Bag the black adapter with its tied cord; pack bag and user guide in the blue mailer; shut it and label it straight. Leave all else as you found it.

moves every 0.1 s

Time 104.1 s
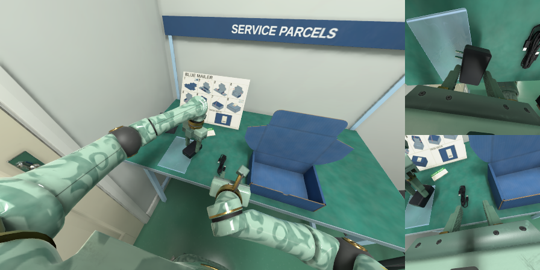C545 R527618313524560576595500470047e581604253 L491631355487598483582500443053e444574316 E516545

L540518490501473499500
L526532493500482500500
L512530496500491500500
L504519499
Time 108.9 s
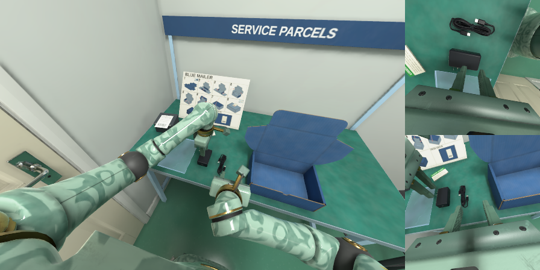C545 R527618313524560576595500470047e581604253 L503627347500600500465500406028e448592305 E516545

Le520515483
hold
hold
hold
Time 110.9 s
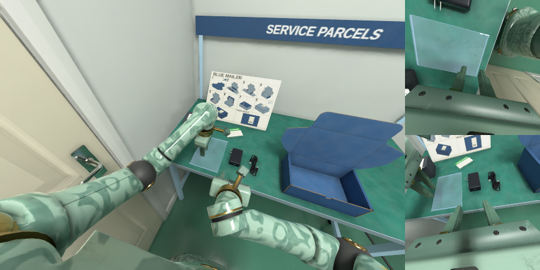C545 R527618314524560576595500470047e581604253 L503627347500600500466500406028e453595301 E516545

hold
hold
R488510512502501499500 L501504499
R476520525504502499500 L501508498e498501499
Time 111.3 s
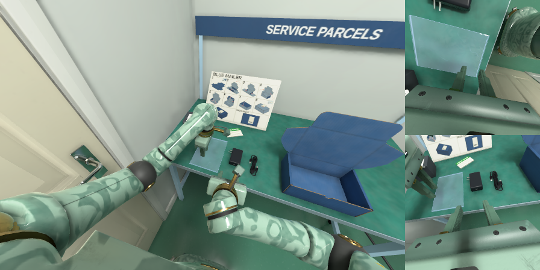C545 R524621317526559577595500469047e579603255 L503628347500600500466500406028e453596301 E516545

R470524531505503498500 L501510498e496501500
R469524531505502498500 L501510499e496501500
R468524529505501499500 L502510498e498502498
R467524528505501499500 L502510498
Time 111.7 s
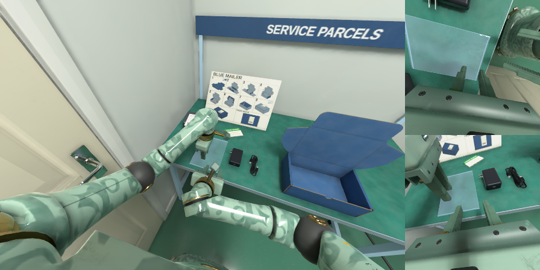C545 R513630328530553579594499465047e566600263 L504632346500600500466500406028e452596300 E516545

R465524526506500499500 L502510498
R466521523505500499500 L502509498
R478513514503499499500 L502505499
L501501499
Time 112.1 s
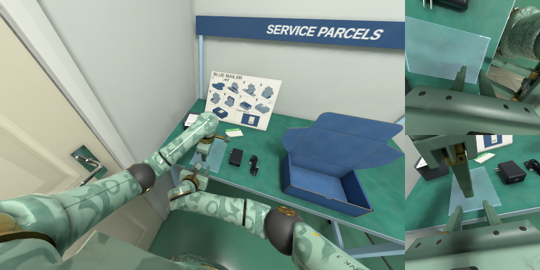C545 R500639338532547583594499465047e549596267 L505636346500600500466500406028e453597299 E516545

R499500500
hold
hold
hold
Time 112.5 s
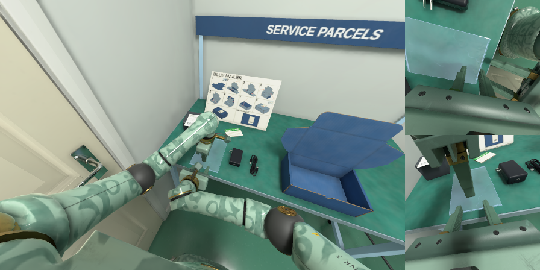C545 R500639338531547583594500465047e549596267 L505636346500600500466500406028e452597299 E516545

hold
R499499500 L499500500
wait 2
L500499499
hold
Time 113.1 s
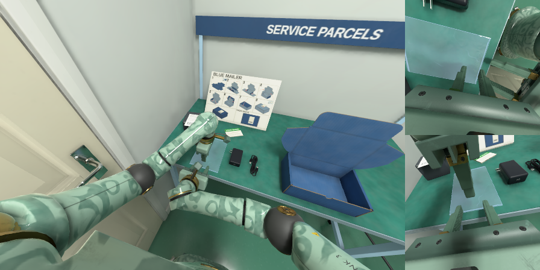C545 R500639338531547583594500465047e549596267 L504636346500600500466500406028e452597299 E516545

R502503502 L500505499
R504508508501501500500 L499516499
R505511510 L499523499
R504511507 L499522499500499500500
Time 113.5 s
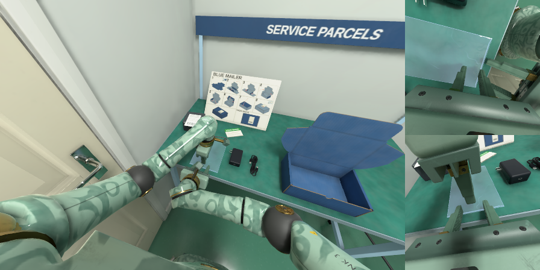C545 R501641340532546583593500464047e547595268 L504640346500600500466500406028e451598298 E516545

R502510503 L500517499
R501509500 L500512499
R500506499 L500508499
L500504499
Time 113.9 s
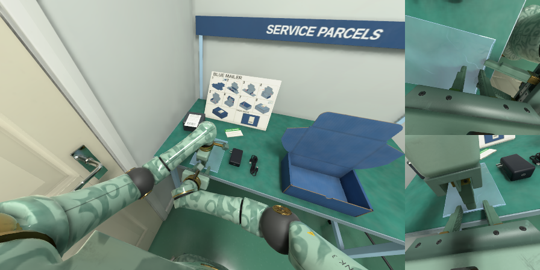C545 R502646341532546583593500464047e546595268 L504647345500600500466500406028e451599297 E516545

R500502500 L500501500
hold
hold
L499501500500501499500
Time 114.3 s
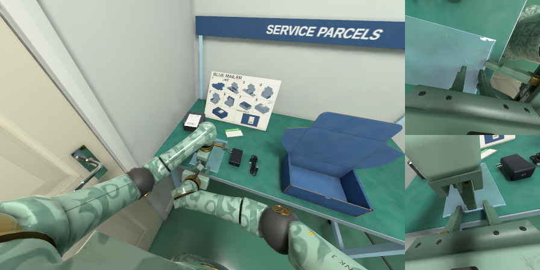C545 R502646342531546583593500464047e546595268 L504648346500600500466500406028e451599297 E516545

L499503501
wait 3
L500503500
hold
hold
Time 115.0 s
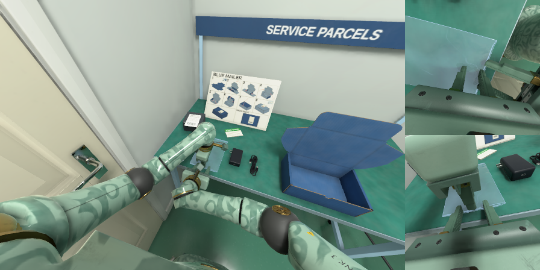C545 R502646342532546583593500464047e546595268 L504648346501600500466500406028e451599297 E516545

L500504500500500501490
L501504502500500501490
L501504504500500500491
L501504505
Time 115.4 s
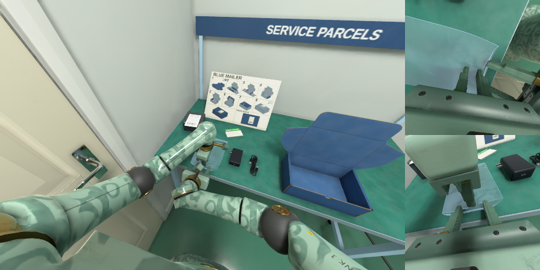C545 R502646342532546583593500464047e546595268 L505648347501600500465500406018e452599298 E516545

L501504506500500500491
L502503507
L502503507
L501503505500499501493
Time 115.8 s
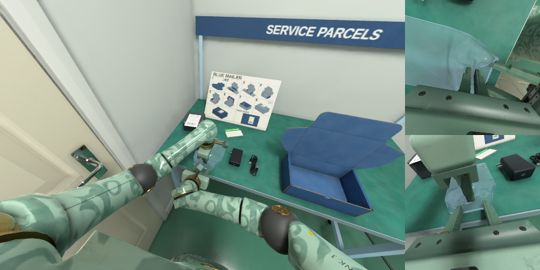C545 R502646342532546583593500464047e546595268 L506648350501600500465500406002e453597299 E516545

hold
L499503500500500500495
hold
hold
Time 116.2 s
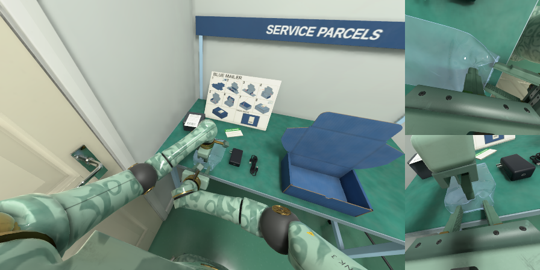C545 R502646342532546583593500464047e546595268 L506648350501600500466500406000e453597299 E516545

L499496499
L499491498
L499491499
hold
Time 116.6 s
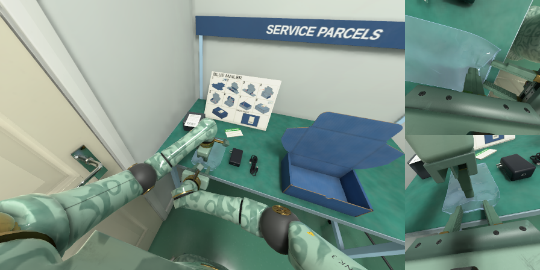C545 R502646342531546583593500464047e546595268 L505646349501600500466500406000e453597299 E516545

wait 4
L501500500
hold
hold
hold
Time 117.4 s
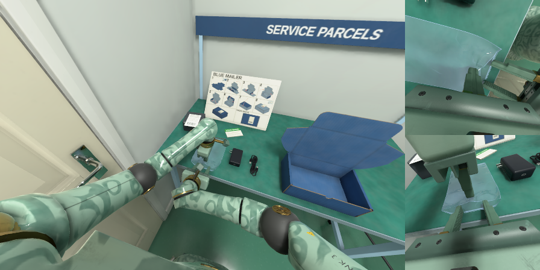C545 R502646342531546583593500464047e546595268 L506646349501600500466500406000e453597299 E516545

L500500501500500500514
L501499502499500500528
L501499503
L501500503499500501500
